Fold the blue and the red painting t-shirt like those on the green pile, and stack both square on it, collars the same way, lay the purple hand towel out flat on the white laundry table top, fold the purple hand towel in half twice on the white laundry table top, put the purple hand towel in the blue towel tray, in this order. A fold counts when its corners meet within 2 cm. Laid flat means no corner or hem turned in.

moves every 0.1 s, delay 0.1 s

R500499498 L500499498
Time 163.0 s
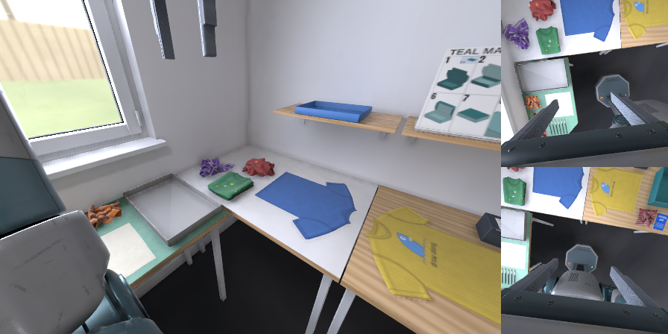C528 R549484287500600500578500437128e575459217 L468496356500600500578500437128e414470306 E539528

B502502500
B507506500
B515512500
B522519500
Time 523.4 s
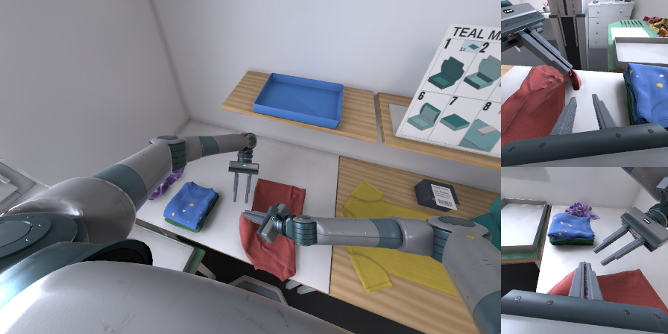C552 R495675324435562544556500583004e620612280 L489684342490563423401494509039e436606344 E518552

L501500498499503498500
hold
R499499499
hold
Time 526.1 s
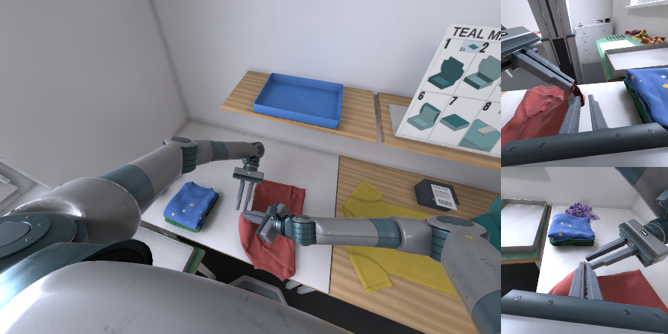C552 R495675324435562544556500583004e619612280 L489682331478549415403500525019e444608343 E518552

L496504486
L496504486500500500493
L497505489
L498507493500500500497
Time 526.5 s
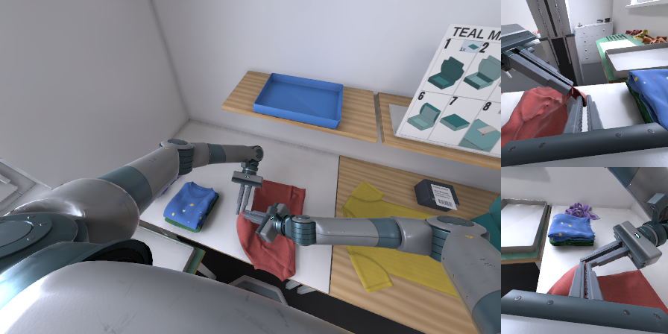C552 R495675324435562544556500583004e619612280 L488684327478549415403500525010e441609342 E518552

L500508496
L500509498500500500505
L500508499
L499507499
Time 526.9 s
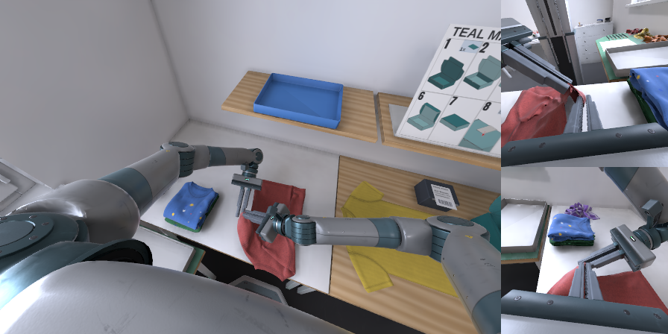C552 R495675324435562544556500583004e619612280 L488687326478548415403500525009e441611341 E518552

L500505499
L500504499
hold
hold
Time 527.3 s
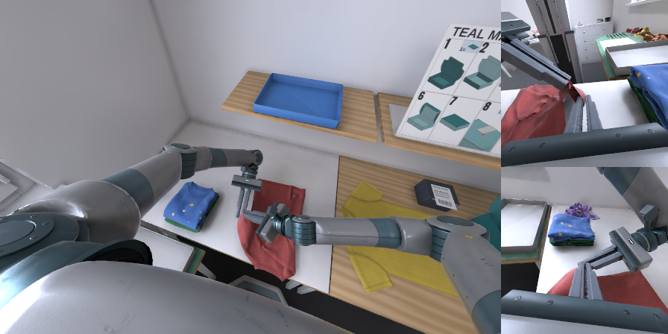C552 R495675324435562544556500583004e619612280 L488689326478548415403500525009e443612340 E518552

hold
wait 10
L499500497
L499501496500500500503
L499502495500500500503
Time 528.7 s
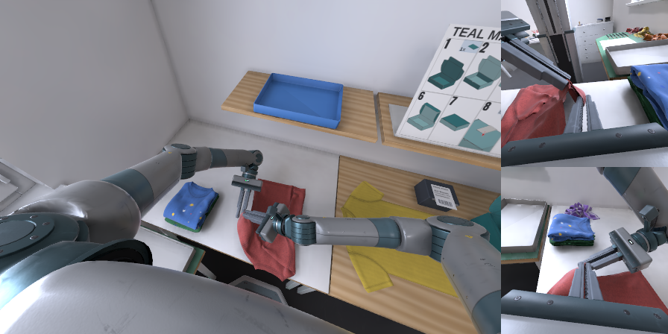C552 R495675324435562544556500583004e619612280 L488689325478548415403500525009e443612340 E518552

L499501495500500500496
hold
hold
hold
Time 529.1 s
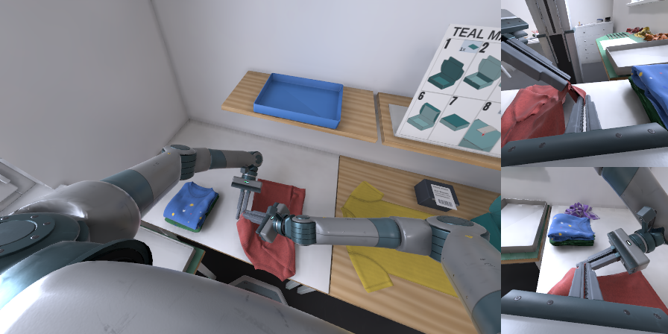C552 R495675324435562544556500583004e619612280 L487690324478548415403500525006e442613340 E518552

L500500499500500500494
hold
hold
hold
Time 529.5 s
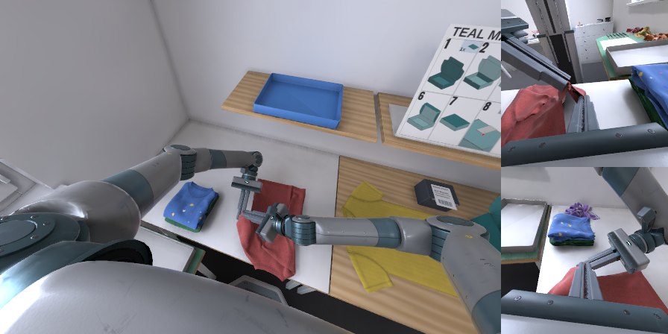C552 R495675324435562544556500583004e619612280 L488690324478548415403500525002e443613340 E518552

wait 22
L499499499501499502500
L498499498502498503500
L497499498502497505500e499496503
L497499498502496506500
L496498499502496506500
